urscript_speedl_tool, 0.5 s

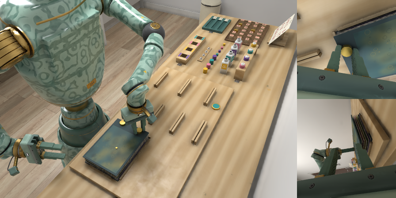R -334 717 497, 99 6 -9, -6 100 -5, 40. L -61 741 614, 0 100 1, -90 0 -43, 24. Base. Camera 813, -2 69 73, 100 3 0

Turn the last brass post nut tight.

speedl(in_tool([0.000, 0.000, 0.000, 0.00, 0.00, 0.00]), a=5) # right
rq_move(162) # right
speedl(in_tool([0.000, -0.001, 0.000, 0.00, 0.01, 2.15]), a=5) # left
rq_move(214) # left
set_base([0.000, 0.000, 0.000])
